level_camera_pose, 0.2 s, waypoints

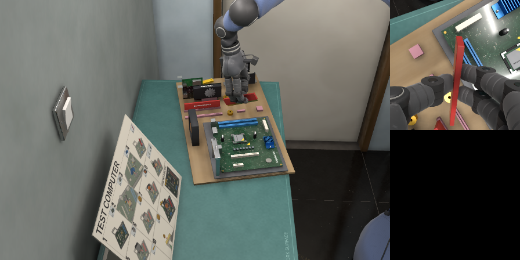R 134 1024 1315, 21 97 -11, -45 0 -89, 1, tips 0 -11 176, 15 12 177, -15 12 177. Base. Camera 1939, -2 67 74, 100 3 0
R534756579521597489455500411001t500500500i500500500m500500500 B500500500

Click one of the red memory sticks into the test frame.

R533757577511599498483500401000t500524487i500481491m500481491
